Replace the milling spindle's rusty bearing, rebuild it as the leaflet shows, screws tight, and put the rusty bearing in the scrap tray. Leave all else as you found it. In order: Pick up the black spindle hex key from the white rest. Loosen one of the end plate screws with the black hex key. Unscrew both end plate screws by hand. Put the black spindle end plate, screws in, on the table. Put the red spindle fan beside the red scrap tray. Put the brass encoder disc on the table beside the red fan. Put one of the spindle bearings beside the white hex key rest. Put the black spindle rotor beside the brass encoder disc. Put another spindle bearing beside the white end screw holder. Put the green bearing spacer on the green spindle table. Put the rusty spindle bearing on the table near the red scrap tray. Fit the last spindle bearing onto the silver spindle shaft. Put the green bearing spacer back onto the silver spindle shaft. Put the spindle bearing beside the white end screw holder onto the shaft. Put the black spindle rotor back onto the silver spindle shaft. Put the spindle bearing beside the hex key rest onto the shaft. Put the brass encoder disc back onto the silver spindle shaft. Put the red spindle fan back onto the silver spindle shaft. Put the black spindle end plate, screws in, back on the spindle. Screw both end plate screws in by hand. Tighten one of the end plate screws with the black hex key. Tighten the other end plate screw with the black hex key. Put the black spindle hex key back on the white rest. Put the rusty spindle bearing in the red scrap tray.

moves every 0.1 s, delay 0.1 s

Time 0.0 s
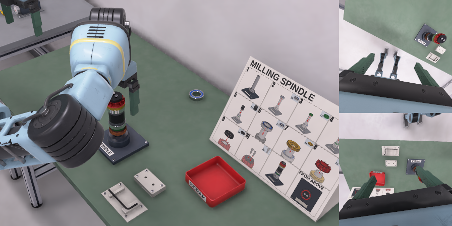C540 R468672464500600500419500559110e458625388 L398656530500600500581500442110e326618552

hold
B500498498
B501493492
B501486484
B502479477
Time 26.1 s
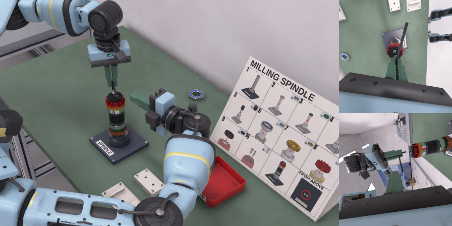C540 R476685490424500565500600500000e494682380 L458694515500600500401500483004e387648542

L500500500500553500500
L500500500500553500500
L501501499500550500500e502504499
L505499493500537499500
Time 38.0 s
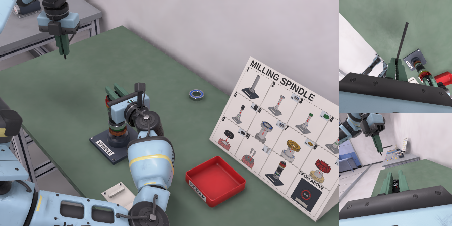C540 R458699518444500583583500556016e487704395 L419687545500600500599500484004e344637560

R489500502
R486500513
R482500518
R483500519
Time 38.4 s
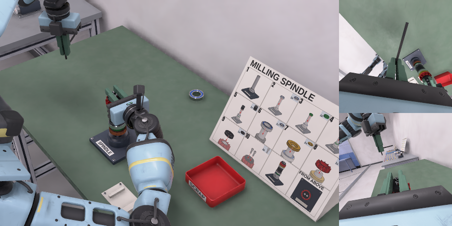C540 R457700518446500584584500554016e487704394 L420687545500600500599500484004e344637560

R492500516
R503500510
R512499498e502497497
R515500486e504496486
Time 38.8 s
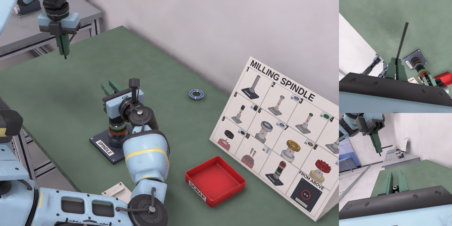C540 R453700524444500583583500556016e485704401 L419687545500600500599500484004e344637560

R518500481
R517500481
R507501485
R497501490
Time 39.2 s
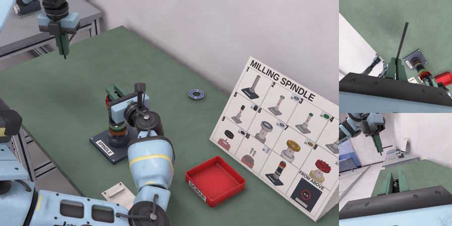C540 R458699517444500583583500556016e487703395 L419687545500600500599500484004e344637560

R489500502
R486500513
R482500518
R483500519
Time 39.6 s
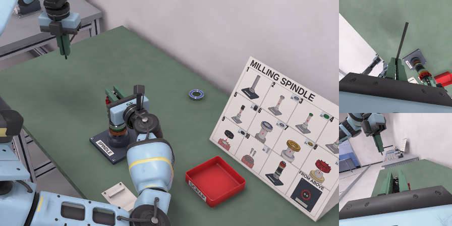C540 R457700518446500584584500554016e487703394 L420687545500600500599500484004e344637560

R492500516
R503500510
R511499498
R515499486
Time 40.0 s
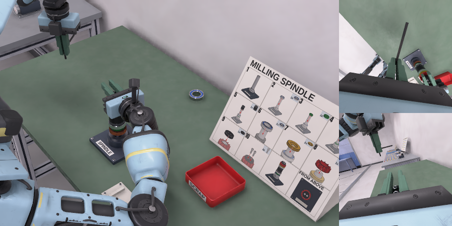C540 R453700524444500583583500556016e486704401 L419687545500600500599500484004e344637560

R518500481
R517501481
R510501487
R503501493
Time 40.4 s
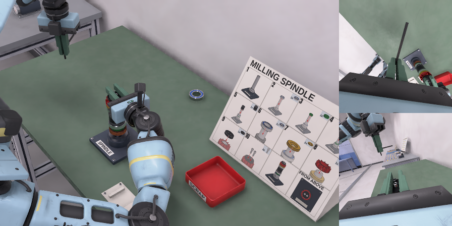C540 R458699517445500583583500555016e486704395 L419687545500600500599500484004e344637560

R499501497
hold
hold
R500500500
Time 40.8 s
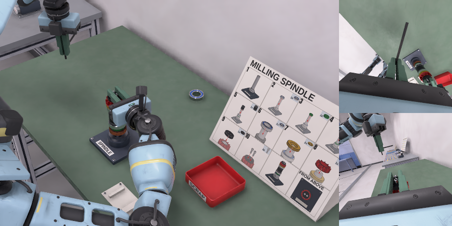C540 R459700515445500583583500555015e487704392 L419687545500600500599500484004e344637560

hold
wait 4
R497500498
R494500498
R491500505
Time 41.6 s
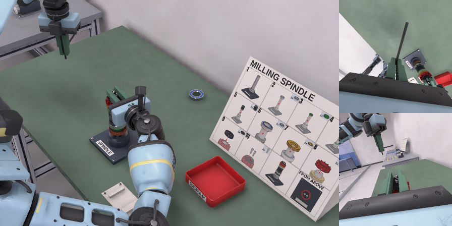C540 R458700515445500584584500555016e487704392 L419687545500600500599500484004e344637560

R485500513
R482500519
R483500519
R493500516
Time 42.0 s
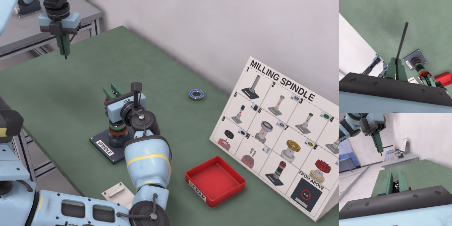C540 R454700521445500584584500555016e486704396 L419687545500600500599500484004e344637560

R504500509
R512499497e503497497
R515499486
R518499481
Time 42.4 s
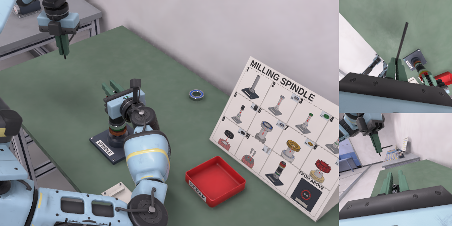C540 R454700523444500583583500556016e486704401 L419687545500600500599500484004e344637560

R517500481
R507500485
R496501491
R488500503
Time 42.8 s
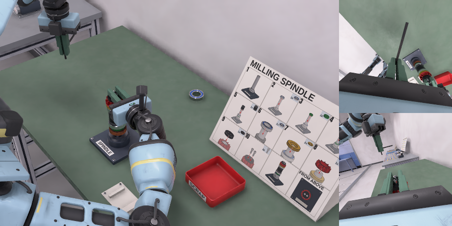C540 R458700515445500583583500555015e487704393 L419687544500600500599500484004e344637560

R486500513
R483500518
R485500518
R494500514
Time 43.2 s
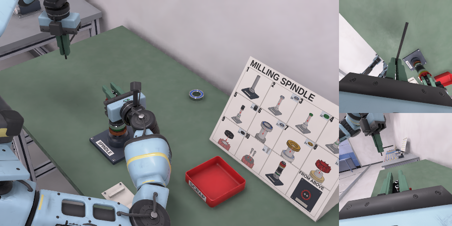C540 R454700521445500584584500555016e487704397 L419687545500600500599500484004e344637560

R505500508
R512499497
R514500487
R517500482
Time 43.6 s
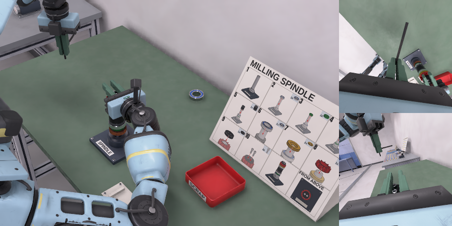C540 R455700522444500583583500556016e486704400 L419687545500600500599500484004e344637560

R515500482
R506500486
R495500492
R488501503
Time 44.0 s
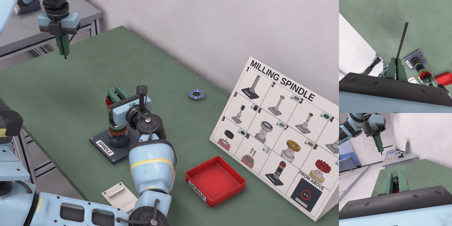C540 R458699515445500583583500555015e487704393 L419687545500600500599500484004e344637560

R486501513
R483501518e499497519
R485500518
R494500514
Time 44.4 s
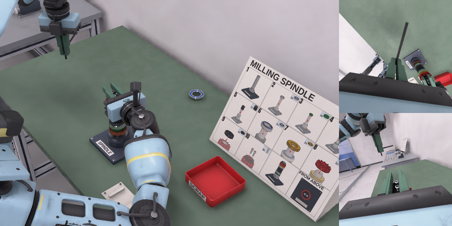C540 R454700521445500584584500555016e487704397 L419687545500600500599500484004e344637560

R505500508
R512500497
R514500487
R517500482
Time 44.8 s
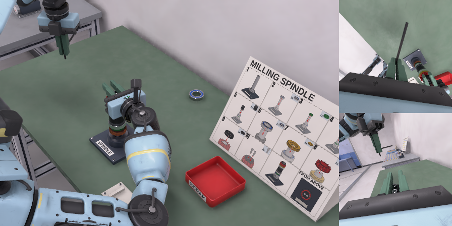C540 R455700522444500583583500556016e486704400 L419687545500600500599500484004e344637560

R516500483
R508500488
R502500493499501499540
R501497494494501497540
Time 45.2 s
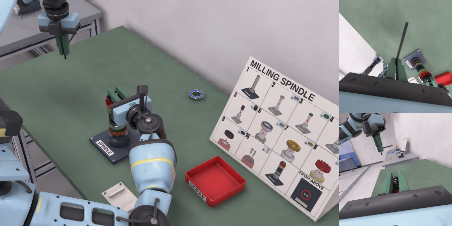C540 R459700516445500583583500555015e487704393 L419687545500600500599500484004e344637560

R504493492488502494539
R503493494486503492500
R501497499485503492500
R500499502485503492500
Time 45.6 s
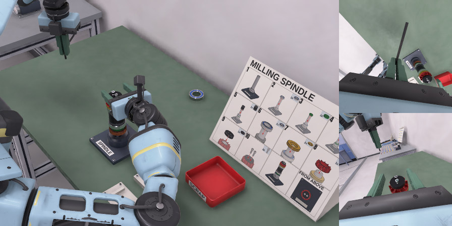C540 R460697513448519583585501552059e493689390 L419687544500600500599500484004e344637560

R500498501485503492500
R500498500485503492500
R500497500486503492500e498446513
R499497501486503492500
